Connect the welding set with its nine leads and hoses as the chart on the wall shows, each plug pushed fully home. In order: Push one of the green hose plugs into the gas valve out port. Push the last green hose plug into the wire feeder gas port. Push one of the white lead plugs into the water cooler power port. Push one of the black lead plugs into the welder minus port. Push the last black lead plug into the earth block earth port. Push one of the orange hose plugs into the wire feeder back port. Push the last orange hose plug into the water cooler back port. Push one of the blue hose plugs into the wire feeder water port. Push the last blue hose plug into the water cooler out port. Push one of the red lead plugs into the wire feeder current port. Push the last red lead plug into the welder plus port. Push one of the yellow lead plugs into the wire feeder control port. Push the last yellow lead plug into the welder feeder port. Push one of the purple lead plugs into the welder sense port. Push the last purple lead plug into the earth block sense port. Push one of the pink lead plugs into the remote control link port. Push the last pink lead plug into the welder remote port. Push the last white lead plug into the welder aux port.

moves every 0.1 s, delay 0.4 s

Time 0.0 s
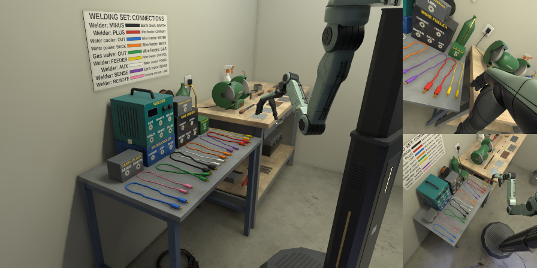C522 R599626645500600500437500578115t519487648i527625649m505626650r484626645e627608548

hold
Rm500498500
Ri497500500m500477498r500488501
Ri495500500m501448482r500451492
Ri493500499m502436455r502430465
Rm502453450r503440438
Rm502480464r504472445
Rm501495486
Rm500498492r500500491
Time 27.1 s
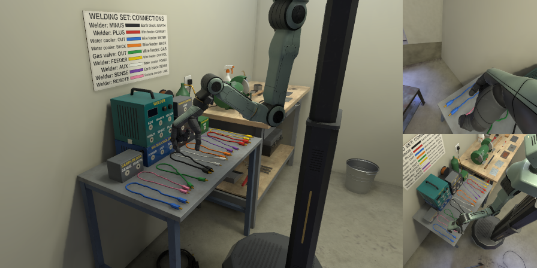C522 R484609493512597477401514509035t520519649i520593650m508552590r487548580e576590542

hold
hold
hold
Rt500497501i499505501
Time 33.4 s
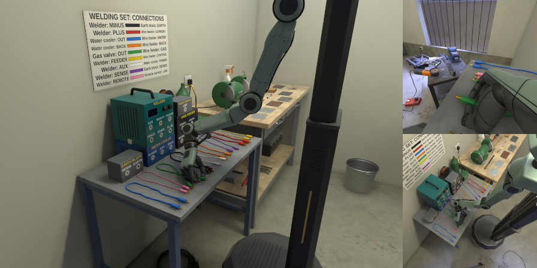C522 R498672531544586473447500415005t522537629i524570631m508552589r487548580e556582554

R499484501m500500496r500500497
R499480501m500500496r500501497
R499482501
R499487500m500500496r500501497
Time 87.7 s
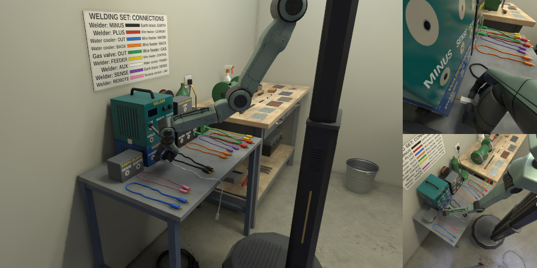C522 R445664567451587503556529577002t522540628i526568630m508554575r486552567e539576543

hold
hold
hold
hold
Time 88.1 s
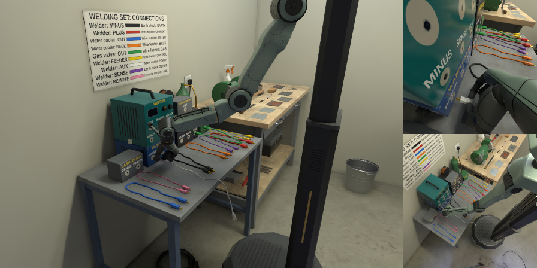C522 R445664567451587503556529577002t523540628i526568630m508554575r486552567e539576543

hold
hold
hold
hold
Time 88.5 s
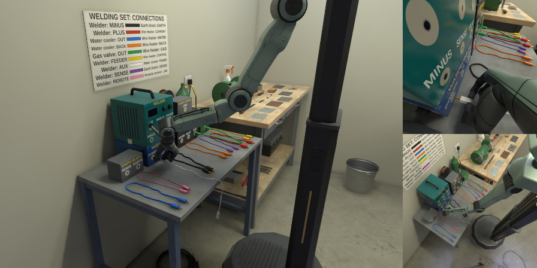C522 R445664567451587503556529577002t523540628i526568630m508554576r486552568e539576543

hold
hold
hold
hold
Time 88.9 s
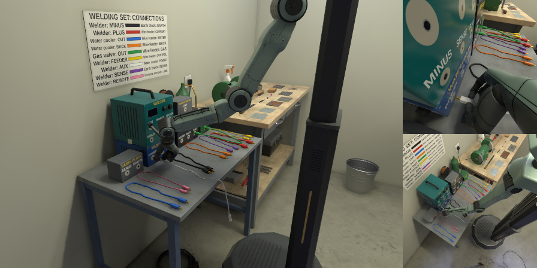C522 R445664567451587503556529577002t523540628i526568630m508554576r486552568e539576543

hold
hold
hold
hold
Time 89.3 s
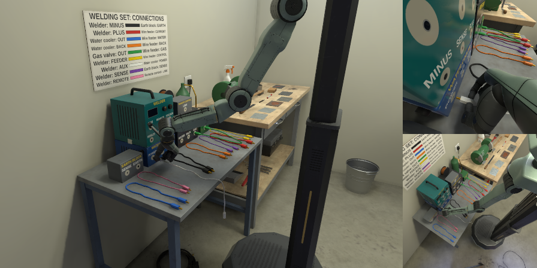C522 R445664567451587503556529577002t523540628i526568630m508554576r486552568e539576543

hold
hold
hold
hold
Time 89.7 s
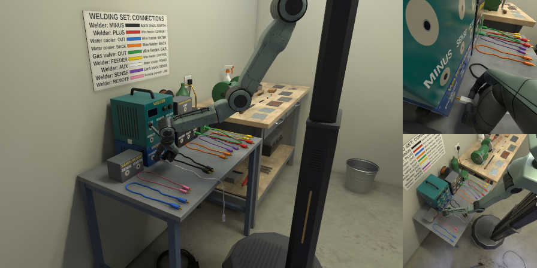C522 R445664567451587503556529577002t523540628i526568630m508554576r486552568e539576543

hold
hold
hold
hold
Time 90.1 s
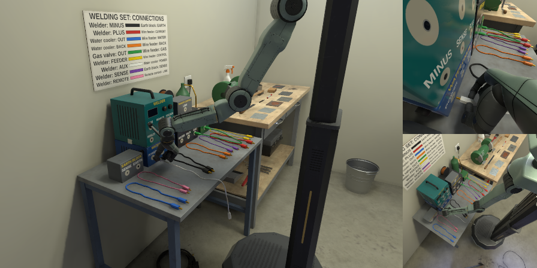C522 R445664567451587503556529577002t523540628i526568630m508554576r486552568e539576543

hold
hold
hold
hold
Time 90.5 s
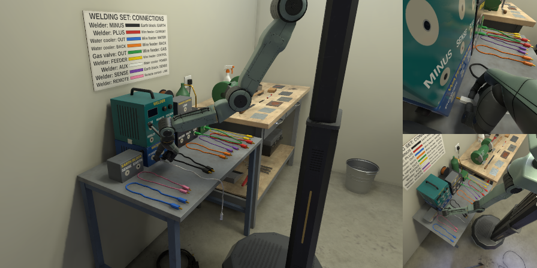C522 R445664567451587503556529577002t523540628i526568630m508554576r486552568e539576543

hold
hold
hold
hold
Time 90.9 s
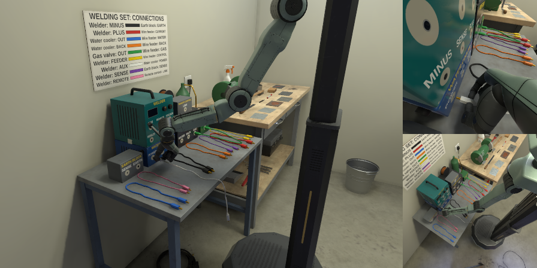C522 R445664567451587503556529577002t523540628i526568630m508554576r486552568e539576543

hold
R499500501499500498500
R497500502498500497500
R496500503t502511496i501489494
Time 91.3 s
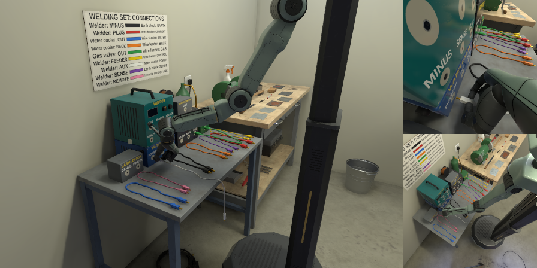C522 R445664567451587503556529577002t523540628i526568630m508554576r486552568e539576543

R498500502499499498500t502510496i501490494
R498499501
hold
hold
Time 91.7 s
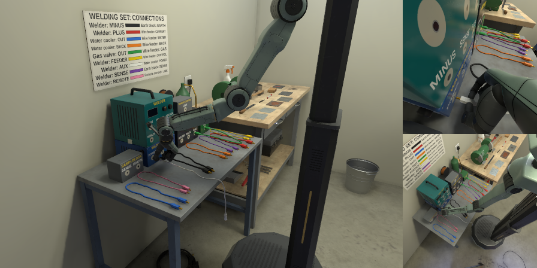C522 R444664568453588501557529577002t523540628i526568630m508554576r486552568e537574544

hold
hold
hold
hold
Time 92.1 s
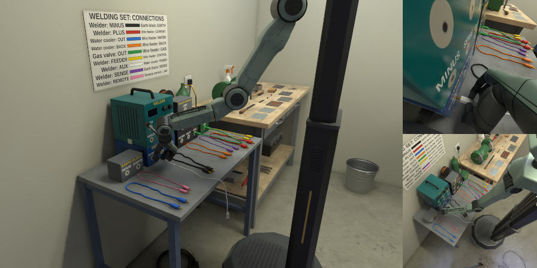C522 R444664568454589500557529577002t523540628i525568630m508554576r486552568e536574544

hold
hold
hold
hold
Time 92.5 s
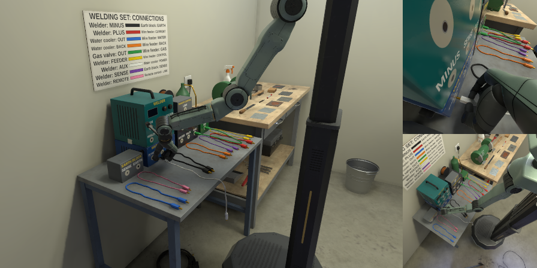C522 R444664568454589500557529577002t523540628i525568630m508554576r486552568e536574544

R500500500501500501500
R500500500501499501500
R500500500501499501500
R498500501501499501500
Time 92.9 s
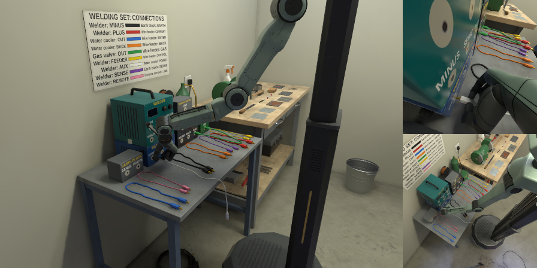C522 R444664568454589500557529577002t523540628i525568630m508554576r486552568e536574544

R497500502500499501500
R497500502
R497500502
hold
